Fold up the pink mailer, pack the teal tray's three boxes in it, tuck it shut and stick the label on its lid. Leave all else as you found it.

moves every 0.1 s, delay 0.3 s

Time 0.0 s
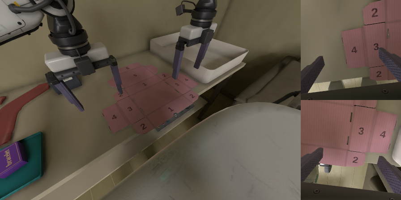C548 R540565350500600500582500558128e602498308 L457569311500600500582500558128e412519254 E465548

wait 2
R499501501501501500500
R497501503502502501500
R494502504503504502500
R492503506505505503500
R490503508506506504500e502499497
R488503509507508506500e502498496
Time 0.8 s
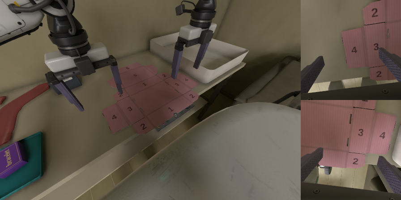C548 R539565351499600502583500556128e602498308 L457569311500600500582500558128e412519254 E465548

R486502510508509507500e503499496
R483501511509509508500e504500496
R480501511509509510500e504500496
R477499511510508512500e504500495
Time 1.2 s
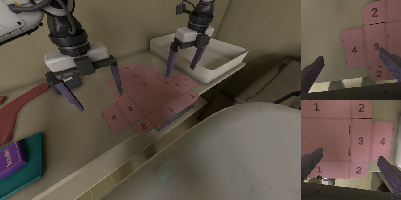C548 R534567354493599512589501546128e603498307 L457569311500600500582500558128e412519254 E465548

R474496512510506514500e505500494
R472493512511504515500e505501494
R471489511512501516500e506501493
R470484511513496516500e507502493
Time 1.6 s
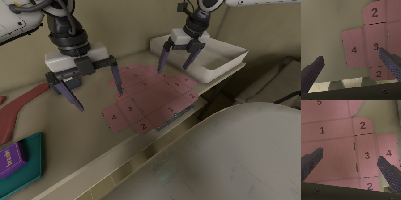C548 R524567359479594528593510535128e604497305 L457569311500600500582500558128e412519254 E465548

R469478511515492515500e507502493
R468473510518487514500e507503493
R470467509523482512500e508504492
R473460509529478509500e509505492
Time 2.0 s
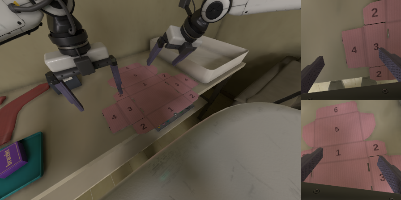C548 R509559365454577545587526543128e607497302 L457569311500600500582500558128e412519254 E465548

R476454507536475505500e509506492
R480450504543474501500e510508493
R485448499547475499500e511511493
R490448494549477498500e511515495
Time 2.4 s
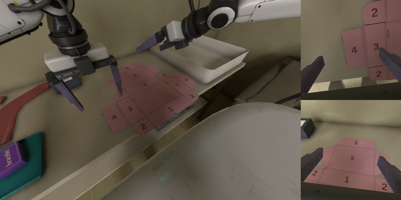C548 R498545368432551552567515573128e610498299 L457569311500600500582500558128e412519254 E465548

R494449488552479498500e512521497
R497450481555481499500e513526499
R499452471559483500500e512532502
R500457462561484502500e510536506
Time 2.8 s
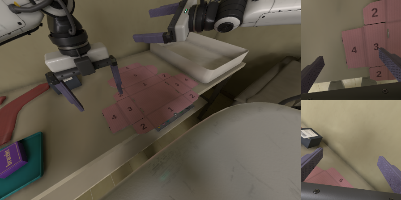C548 R492519366411510545532445577128e615504295 L457569311500600500582500558128e412519254 E465548

R499468454561484503500e505538512
R497480449559485504500e500537516
R496492446558486505500e495534519
R495504445557485505500e491529521
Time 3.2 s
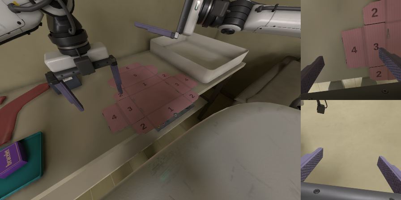C548 R492502352404482519522404519128e619515296 L457569311500600500582500558128e412519254 E465548

R495515444556484505500e487522524
R495525447555484506500
R496534451554482506500e481516525 Le501500500
R497542458552481505500e478511526
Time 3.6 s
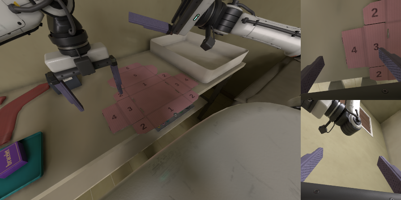C548 R490501328406476475534425443128e617529304 L457569311500600500582500558128e412519254 E465548

R499547466551480505500e478505525
R502551475548478504500e476499522 Le500501500
R504551485546477502500e476496522
R506549495544477501500e476491519 Le500501500
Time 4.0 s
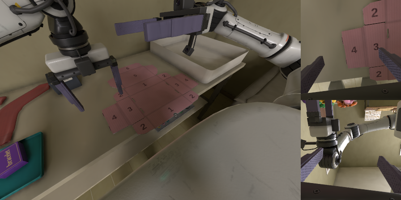C548 R489518307420504441559491420128e609537314 L457570311500600500582500558128e412520254 E465548

R509546504542477499500e478488516
R511541513539478497500e478486514
R512536520535478496500e479484512
R513529525532479494500e481484510
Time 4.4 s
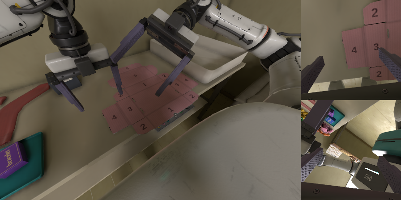C548 R491540302442547433581540457128e598534324 L457570311500600500582500558128e412520254 E465548

R513522528530481493500e481482508
R514516530527483492500e484480505
R514510530524485492500e487482503
R513505529522486491500e487484503
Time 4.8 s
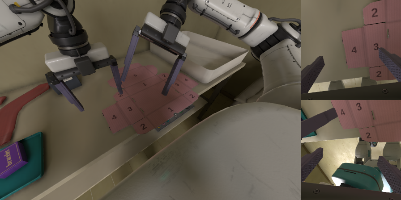C548 R497554312466581452590543510128e589528329 L457569311500600500582500558128e412520254 E465548

R512500527519488491500e487484502
R511497524516490492500e491485500
R510496521513492493500e493489500
R508495517510494494500e494491500
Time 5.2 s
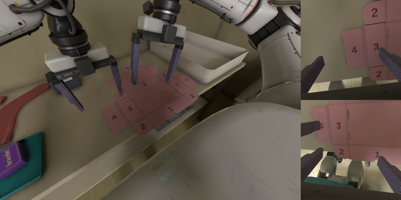C548 R502558325486597479587522544128e583520331 L457569311500600500582500558128e412520254 E465548

R506496513508496495500e496492499
R505497509505497496500
R503498505503498498500
hold
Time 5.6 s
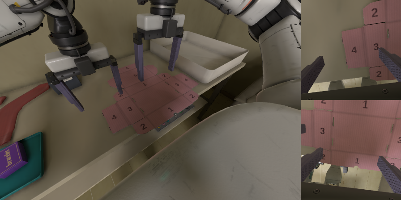C548 R507556334497600496583504556128e579514331 L457569311500600500582500558128e412520254 E465548

hold
hold
L484495485e482488484
L467489469e466477467
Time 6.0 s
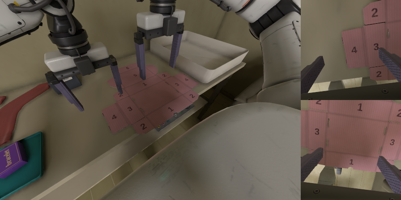C548 R508555336500600500582500558128e578513331 L457569311500600500582500558128e412520254 E465548

L461486462e463479460
L463487463e467489461
L463488464e470496461
L462487463e474491457
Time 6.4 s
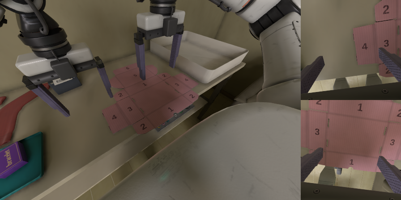C548 R508555336500600500582500558128e578513331 L446566301500600501582500558128e401513242 E465548

L462487463e478489455
L462487463
L462487463e484496456
L465488466e488494456
